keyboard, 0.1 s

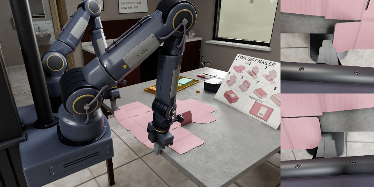R 48 548 725, -11 98 17, 52 20 -83, 0. L -160 518 1051, 11 98 -17, 53 -20 -82, 0. Base. Camera 545, -1 37 93, 100 4 0

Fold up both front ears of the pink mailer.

L> d4 r8 s5
